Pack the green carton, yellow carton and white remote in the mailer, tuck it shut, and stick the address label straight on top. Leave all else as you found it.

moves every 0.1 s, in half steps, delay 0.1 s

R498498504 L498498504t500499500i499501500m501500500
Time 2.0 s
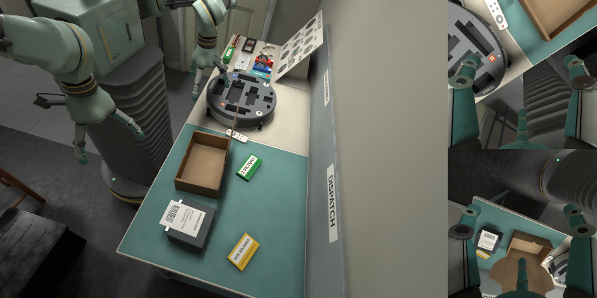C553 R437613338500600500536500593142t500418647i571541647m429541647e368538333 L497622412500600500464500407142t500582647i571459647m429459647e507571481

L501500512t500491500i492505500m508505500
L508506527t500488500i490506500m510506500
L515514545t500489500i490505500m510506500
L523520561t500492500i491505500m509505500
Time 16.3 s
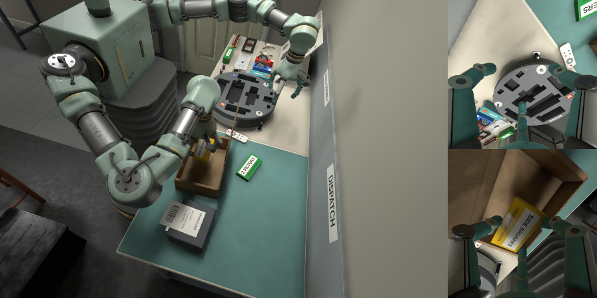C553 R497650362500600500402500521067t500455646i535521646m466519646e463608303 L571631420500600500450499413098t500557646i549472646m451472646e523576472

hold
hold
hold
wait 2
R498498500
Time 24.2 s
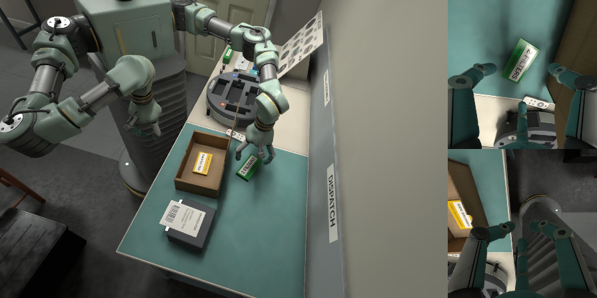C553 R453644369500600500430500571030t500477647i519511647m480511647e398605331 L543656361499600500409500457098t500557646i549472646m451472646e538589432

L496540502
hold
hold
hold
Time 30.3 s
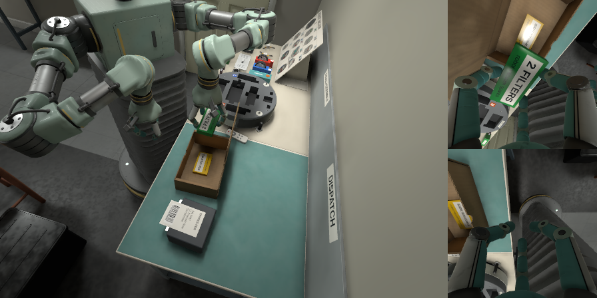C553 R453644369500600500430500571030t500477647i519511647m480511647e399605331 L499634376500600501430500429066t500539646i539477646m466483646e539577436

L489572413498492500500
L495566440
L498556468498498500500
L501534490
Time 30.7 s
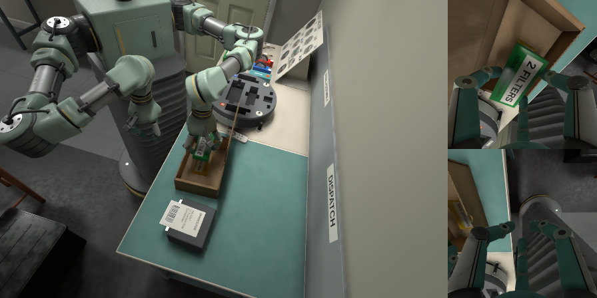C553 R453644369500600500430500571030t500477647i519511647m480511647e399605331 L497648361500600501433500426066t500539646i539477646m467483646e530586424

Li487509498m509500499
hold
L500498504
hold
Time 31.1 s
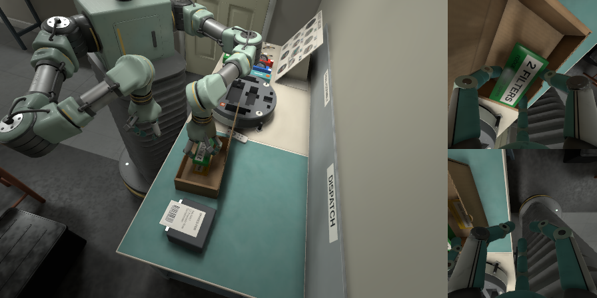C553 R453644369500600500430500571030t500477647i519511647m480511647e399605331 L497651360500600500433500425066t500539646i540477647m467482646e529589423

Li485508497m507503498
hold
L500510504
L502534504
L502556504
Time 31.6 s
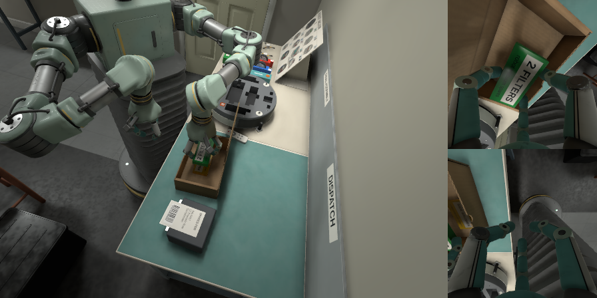C553 R453644369500600500430500571030t500477647i519511647m480511647e398605331 L497652360500600500433500425065t500539646i539477647m467484646e529589423

L500564504i487509498m508500499
L500558504
L498548504
L500534502
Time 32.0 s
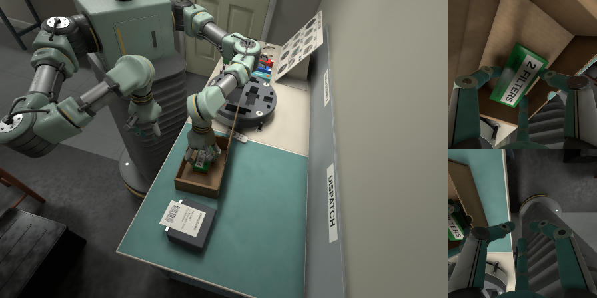C553 R453644369500600500430500571030t500477647i519511647m480511647e398605331 L497663360500600500433500425065t500539646i540477647m467484646e529597423

L500524502
L500514502t500497499i493504499m504500499
Lt500499500i499500500m500501500
Lt500502500i501499500m499499500
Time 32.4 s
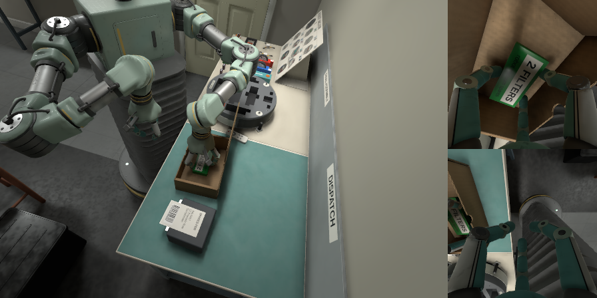C553 R453644369500600500430500571030t500477647i519511647m480511647e398605331 L497668360500600500433500425066t500539646i540477647m467483646e529600423

Lt500503500i502499500m498498500
Lt500504500i503499500m497497500
Lt500509500i506497500m490493500
Lt500509501i507496500m490492501
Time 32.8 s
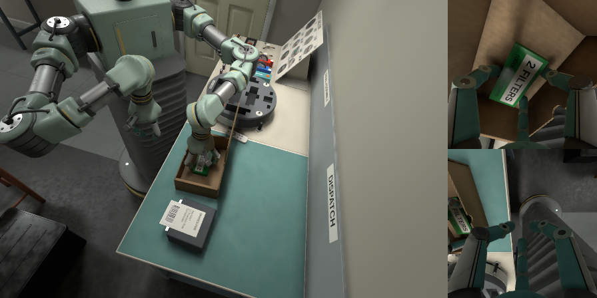C553 R453644369500600500430500571030t500477647i519511647m480511647e398605331 L497669360500600500433500425073t500543646i543475647m464482646e529601423

Li503498500
Lt500503500i499500500m497497500
Li497501500
Lt500501500m500499500
hold
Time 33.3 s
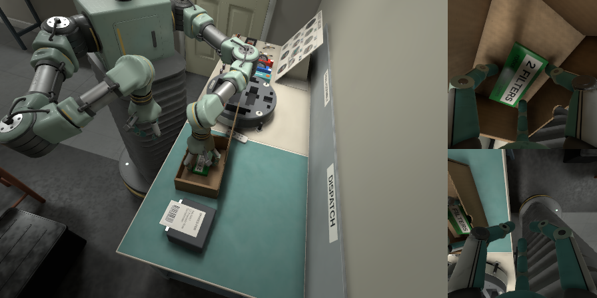C553 R453644369500600500430500571030t500477647i519511647m480511647e398605331 L497669360500600500433500425088t500552647i545473647m455474647e529601423

Li499501500
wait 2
R513490491498490498500 L500476504
R525482475496478496500 L500450506t500496500i497502500m503502500
R538472460492466494500 L499416510t500494500i495503500m505503500e504458502
R545470452492460492500 L499398520t500496499e508444508
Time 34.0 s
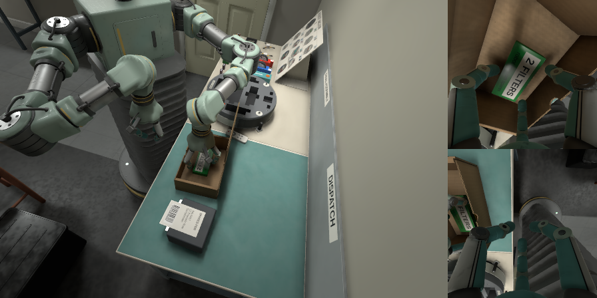C553 R456643366501600499424502565030t500477647i519511647m480511647e399604331 L497663360500600500433500425085t500550647i544475647m456475647e529598423

R549466449493458490500 L498388540500498500500t500498500i498501500m502501500
R549468449493456490500 L497388560500496500500t500495500i496502500m504503500
R549466449491456489500 L502390578502494500500i496502500m504503500
R549466449490456491500 L511396587502492500500t500499500i499501500m501501500
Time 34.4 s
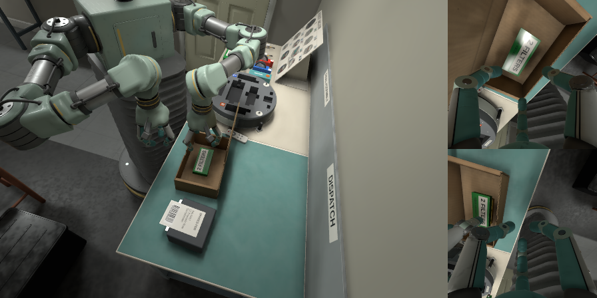C553 R465637356508600496410509542030t500477647i519511647m480511647e399597331 L496644368500600499435500424074t500544647i539477647m461478647e533587427

R549466449490456491500 L529406590502492500500t500496499i494504499m506503499
R549466449491456489500 L545412587500492500500t500499500i498501500m502501500
R549468449491456489500 L565420582500492500500t500496500i496502499m505502499
R549468449491456489500 L580428575500492500500t500500501i501499500m499499500
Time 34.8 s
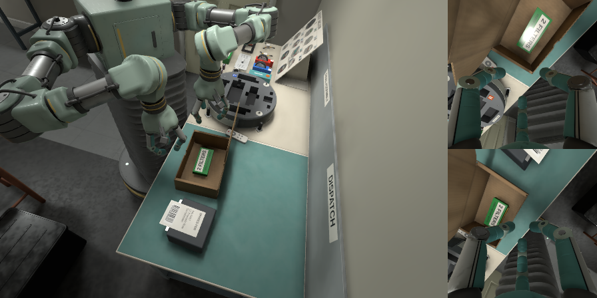C553 R474631346515599493402516515030t500477647i519511647m480511647e400591331 L502627383500600499438500421066t500541646i535480647m465480647e540575440

R549466449490456491500 L596442566502490500500
R549466447492458492500 L609456556502490500500t500501500
R547466447493458490500 L618476543502490500500
R547468447493456490500 L619498529500490500500e525510556
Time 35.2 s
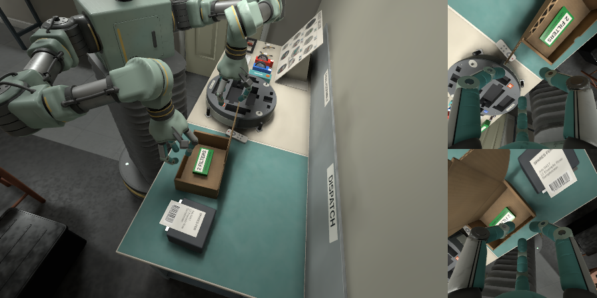C553 R484626336522597494403521487030t500477647i519511647m480511647e402587332 L520617395500600500443500418067t500541647i536479646m464479646e547568457

R547466447491456489500 L606530508500490500500
R547468447491456489500 L587560491500492500500
R547468447491456489500 L562592475500492498500
R547468445491456489500 L540610468500492498500
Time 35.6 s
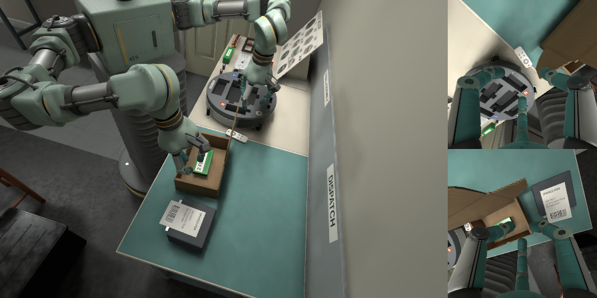C553 R493620326530595496412526460030t500477647i519511647m480511647e407583334 L539624396499600500448499415067t500541647i536479646m464479646e552571465

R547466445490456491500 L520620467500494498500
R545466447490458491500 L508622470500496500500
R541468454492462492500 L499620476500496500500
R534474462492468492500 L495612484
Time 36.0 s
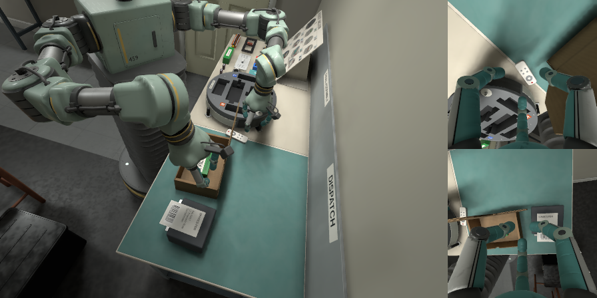C553 R502614315535594500428527436030t500477647i519511647m480511647e416579337 L543646390499600501451500413067t500541647i536479646m464479646e553584460

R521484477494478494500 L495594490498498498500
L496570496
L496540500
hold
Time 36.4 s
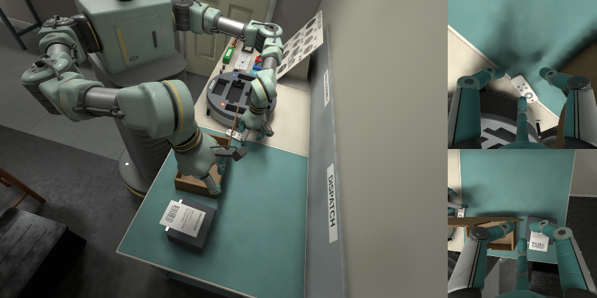C553 R507612311538592503438528427030t500477647i519511647m480511647e423577341 L543663387500600500452500412067t500541647i536479646m464479646e553595457

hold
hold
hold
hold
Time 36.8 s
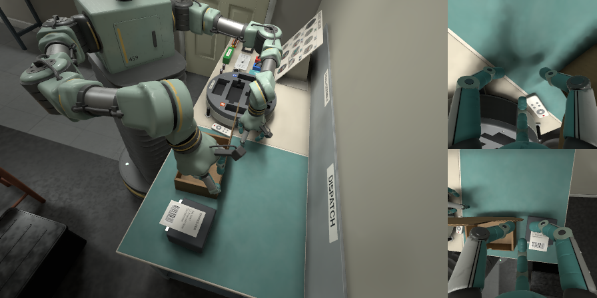C553 R506612311538592502438528427030t500477647i519511647m480511647e423577341 L543664387500600500452500412067t500541647i536479646m464479646e553597457

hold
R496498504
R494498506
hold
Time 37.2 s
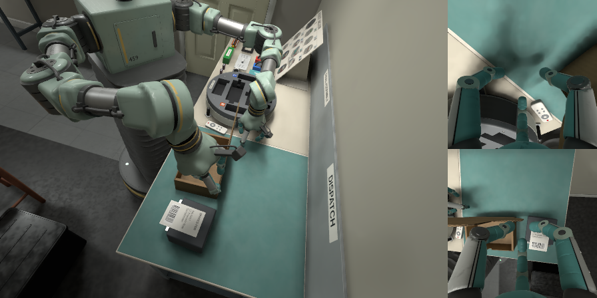C553 R506612311538592502437528427030t500477647i519511647m480511647e423577341 L543664387500600500452500412067t500541647i536479646m464479646e553597457

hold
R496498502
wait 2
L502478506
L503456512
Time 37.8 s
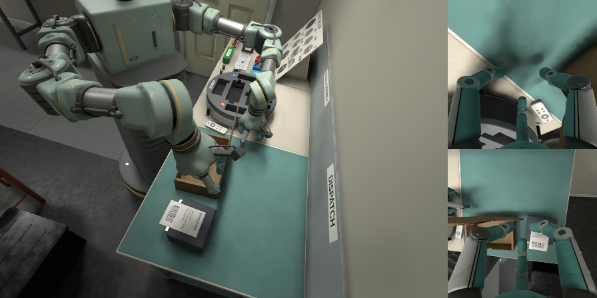C553 R506612311538592502437528427030t500477647i519511647m480511647e422577340 L543664387500600500452500412067t500541647i536479646m464479646e553597457

L507428520
L508412529
L508398543500498500500
L505396556
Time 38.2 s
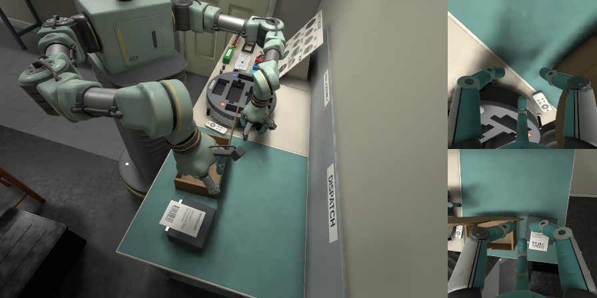C553 R506612311538592502437528427030t500477647i519511647m480511647e422577340 L544653390500600500452500412067t500541647i536479646m464479646e554590461

L496408574
L485426587
L467452592
L447474585502498500500e509500557
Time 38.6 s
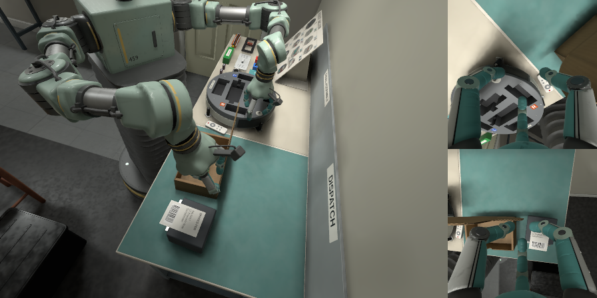C553 R506612311538592502437528427030t500477647i519511647m480511647e422577340 L544637403500600499453500412067t500541647i536479646m464479646e556580473

L420496562
L402510534
L387522508
L382530489500498502500
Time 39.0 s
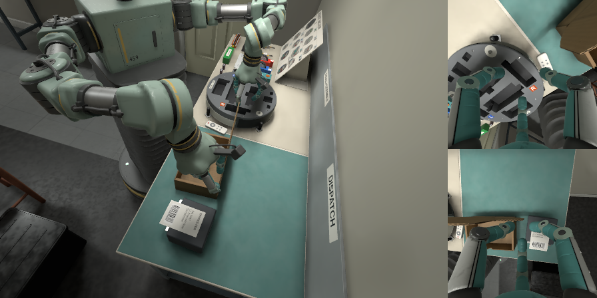C553 R506612312538592502437528427030t500477647i519511647m480511647e422577341 L532635415501600500454500411067t500541647i536479646m464479646e557581480

L383538479
L387544475
L393556482
L402568490
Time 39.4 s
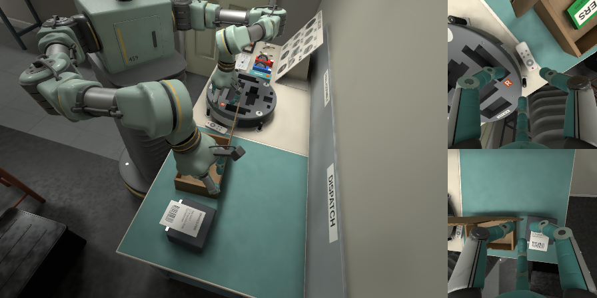C553 R506612311538592502437528427030t500477647i519511647m480511647e422577341 L511642412500600500455500411067t500541647i536479646m464479646e555586466

L420578499500498500500
L440582507
L466574506
L484560505
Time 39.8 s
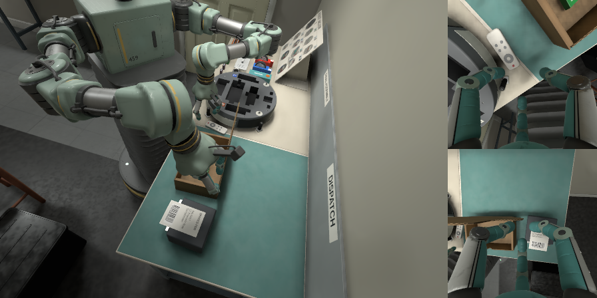C553 R506612311538592502437528427030t500477647i519511647m480511647e422577341 L496655411501600500455500411067t500541647i536479646m464479646e551596453

L496536502
hold
hold
hold
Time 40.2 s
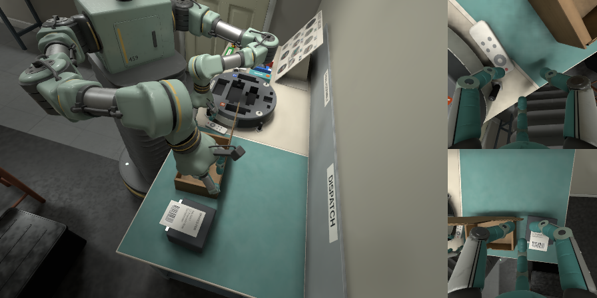C553 R506612311538592502437528427030t500477647i519511647m480511647e422577341 L494664411500600500455500410067t500541647i536479646m464479646e550602452

hold
hold
hold
L500498500
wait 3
L498514504
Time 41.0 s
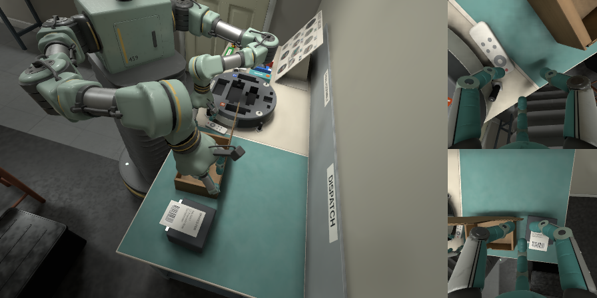C553 R506612311538592502437528427030t500477647i519511647m480511647e422577341 L494664411500600500455500410067t500541647i536479646m464479646e550602452

L498530504
L498536504
L498528502
L492518500
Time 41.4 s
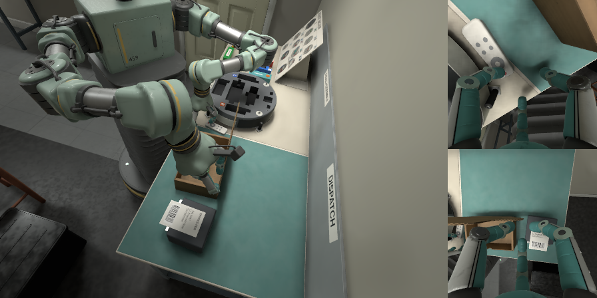C553 R506612311538592502437528427030t500477647i519511647m480511647e422577341 L494669411500600500455500410067t500541647i536479646m464479646e550605452

L484510497
L474504497
L468502496i499501501
L462502494
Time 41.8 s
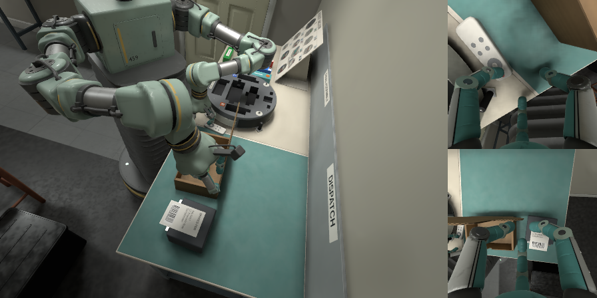C553 R506612311538592502437528427030t500477647i519511647m480511647e422577341 L491671410501600500456500410068t500541647i537478646m464479646e549607450

L460502492i498502501
L456502493
L458502494
L462502496
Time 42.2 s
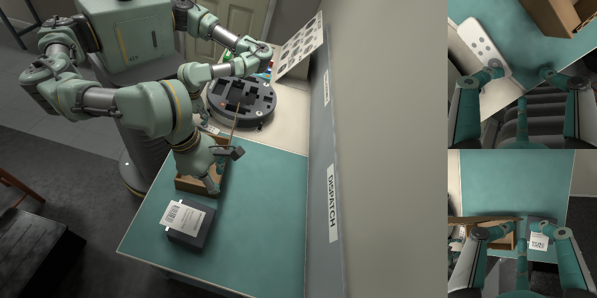C553 R506612311538592502437528427030t500477647i519511647m480511647e422577341 L485671409501600500456501410068t500541647i537479646m464479646e545607443

L470500496
L482492499i498502501
L500482500
L524476499i499501500
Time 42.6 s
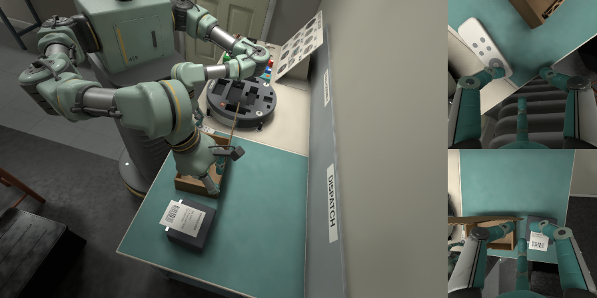C553 R506612311538592502437528427030t500477647i519511647m480511647e422577341 L480670408501600500456501410067t500541647i535480647m464479646e542608438

L548478499500502502500i501499499
L566484500
L574488500
L570490500
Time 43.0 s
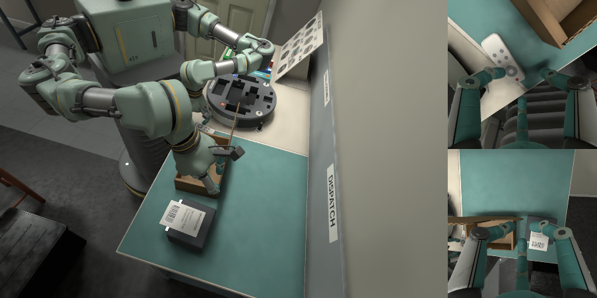C553 R506612311538592502437528427030t500477647i519511647m480511647e422577341 L489667407500600500455500411067t500541647i536480646m464479646e546605444

L556492499
L532494500
L512498501
hold
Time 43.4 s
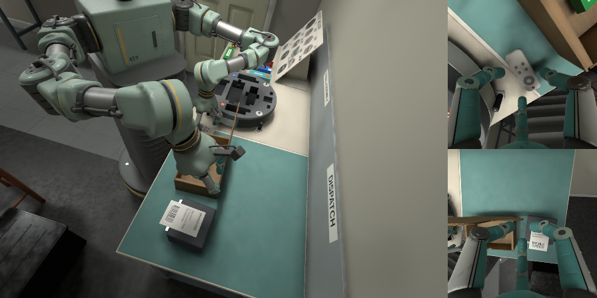C553 R506612311538592502437528427030t500477647i519511647m480511647e422577341 L499666407500600500455500411067t500541647i536479646m464479646e551602453

hold
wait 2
L498516502500498500500
L498534502500496500500
L498542504
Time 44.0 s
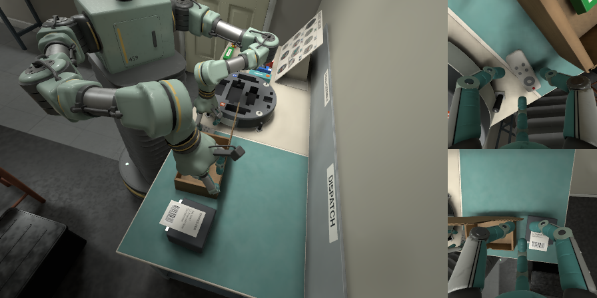C553 R506612311538592502437528427030t500477647i519511647m480511647e422577341 L499667407500600500455500411067t500541647i536479646m464479646e551603453

L500532502
L500518502
hold
L498500502
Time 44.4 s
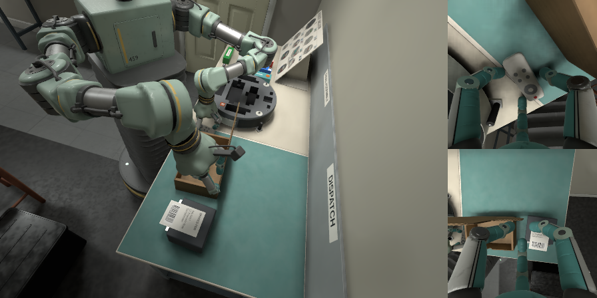C553 R506612311538592502437528427030t500477647i519511647m480511647e422577341 L499673407500600500456500410067t500541647i536479646m464479646e551607453

Lt500496500i497502500m503502500
Lt500488500i490506500m510506500
Lt500488500m510506500
Lt500489500i490506500m510506500
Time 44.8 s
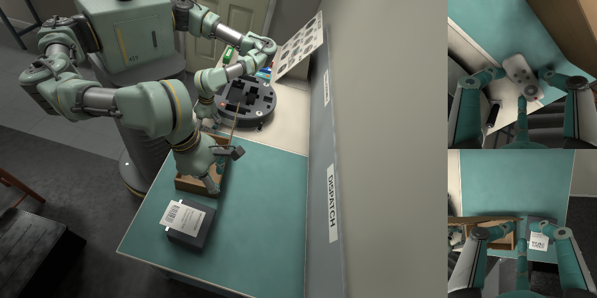C553 R506612311538592502437528427030t500477647i519511647m480511647e422577341 L499674407500600500456500410059t500537647i533481646m467481647e551607453

Lt500499499i499501499m501501499
Lt500495498i496503498m504503498
Lt500492496i492506496m508506496
Lt500490497i491507497m509507497
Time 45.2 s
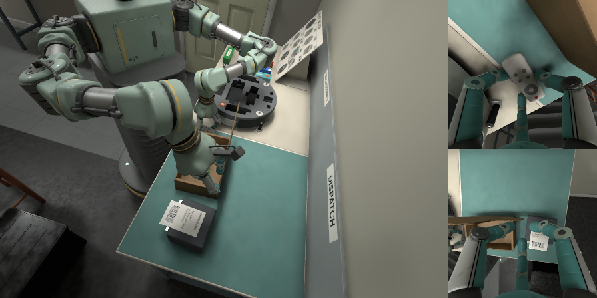C553 R506612311538592502437528427030t500477647i519511647m480511647e422577341 L499674407500600500456500410050t500532647i528483646m472483646e551607453

Lt500490497i491507497
hold
Li494507498m506507498
Li492506497m508506497
hold
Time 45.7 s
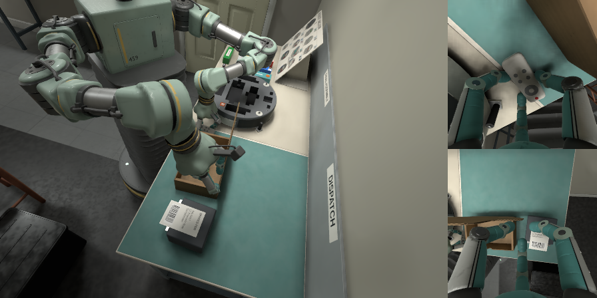C553 R506612311538592502437528427030t500477647i519511647m480511647e422577341 L499674407500600500456500410045t500532646i525484645m475484646e551607453

hold
L498480502
L498462500
L498438498500492500500
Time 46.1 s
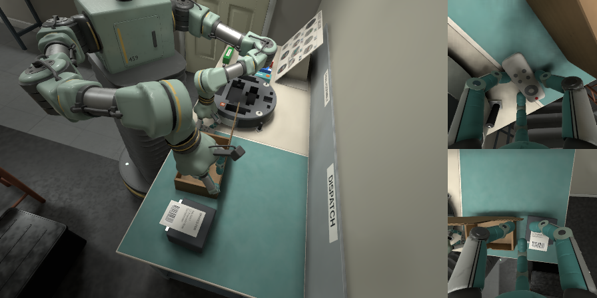C553 R506612311538592502437528427030t500477647i519511647m480511647e422577341 L499673407500600500456500410043t500532646i523484645m476484645e551607453

L496426498500484500500i495507498m505507498
L494426494500472500500
L490436491500462500500
L491450487500456500500e493488484
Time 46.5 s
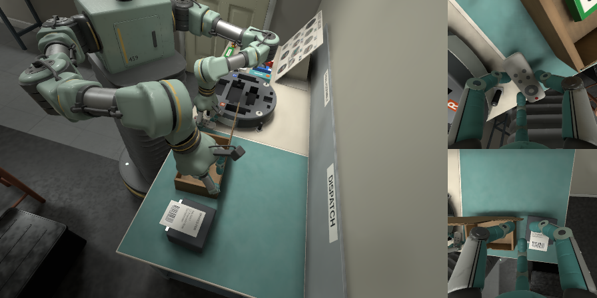C553 R506612311538592502437528427030t500477647i519511647m480511647e422577341 L498661406500600500464500407043t500532646i523484645m477484645e551600452

L491458485500456500500e489498481
L493464482500456500500e491498481
L493466478500456500500
L494474474500456500500
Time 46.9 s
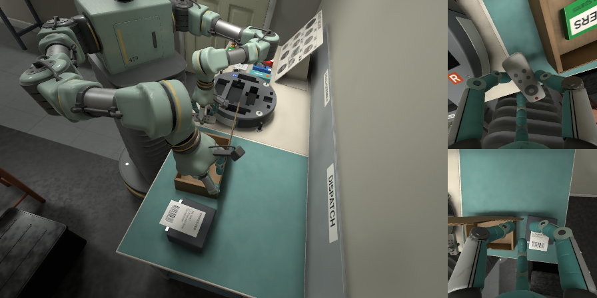C553 R506612311538592502437528427030t500477647i519511647m480511647e422577341 L497653403500600500491500400043t500532646i523484645m477484645e549598449

L496478472500456500500
L496480468500456498500
L498482464500454498500
L498484460500456500500
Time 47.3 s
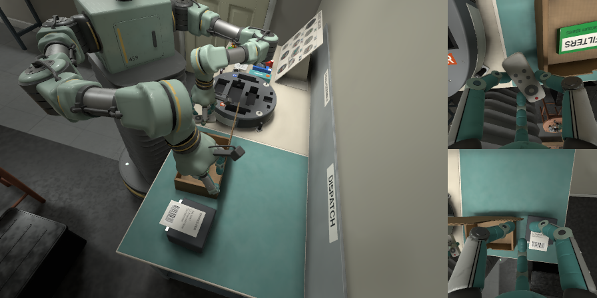C553 R506612311538592502437528427030t500477647i519511647m480511647e422577341 L496649398500600500520500402043t500532646i523484645m477484645e547597445

L498486460498456500500
L498488458498456500500
L499490456498456500500i496508498m504508498
L501492452500456500500
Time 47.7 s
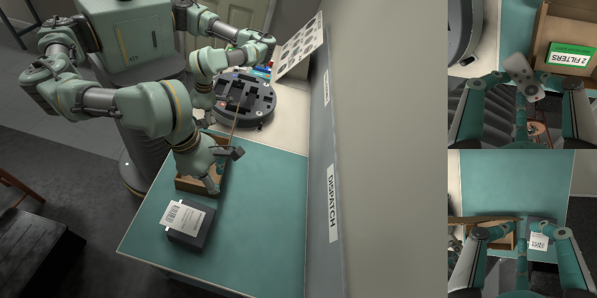C553 R506612311538592502437528427030t500477647i519511647m480511647e422577341 L496647390500600500547500412043t500532646i523484645m477484645e544597440

L501492452500456500500
L501492450500454500500
L501494450498454500500
L503496450498456500500
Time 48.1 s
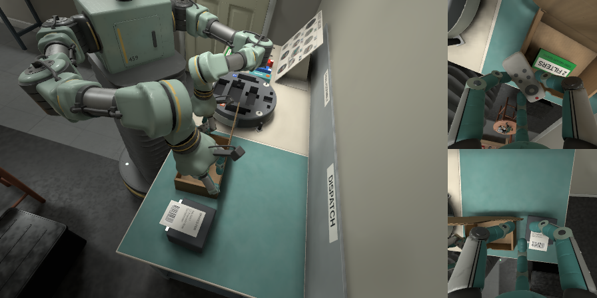C553 R506612311538592502437528427030t500477647i519511647m480511647e422577340 L496646381500600500570500428043t500532647i524485645m476485645e540597435

L503496448498456500500
L503496448500456500500
L501498448500456500500
L503504448500456498500
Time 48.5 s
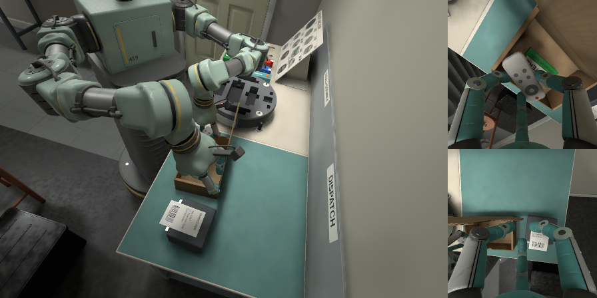C553 R506612311538592502437528427030t500477647i519511647m480511647e422577340 L497646371500600500587500451043t500532647i524485645m476485645e535597429

L503510450498458498500
L502524464498468500500
L501532478498480500500e481534483
L502526492e490530493
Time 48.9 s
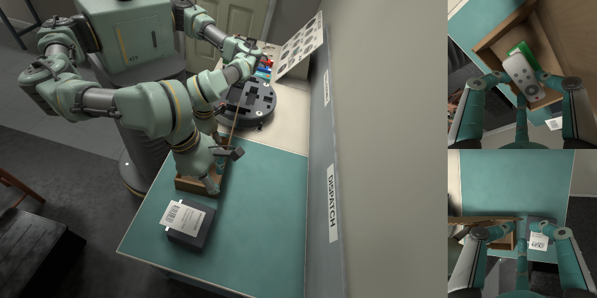C553 R506612311538592502437528427030t500477647i519511647m480511647e422577340 L497648361500600500597500475043t500532647i524485645m476485645e530599423

hold
hold
L498498504500500500500
hold
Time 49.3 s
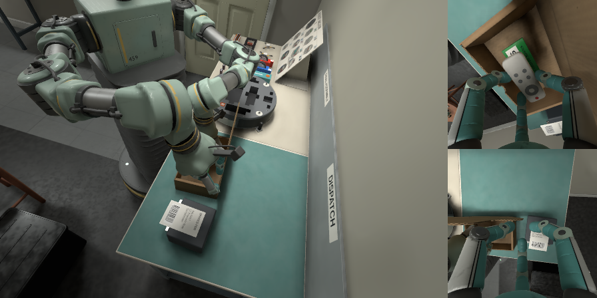C553 R506612311538592502437528427030t500477647i519511647m480511647e422577340 L498651360500600500598500479043t500532647i524485645m476485645e529603423

L500500504
L502518504t500489497i497508498m503507498
L504536504500498500500
L504548504
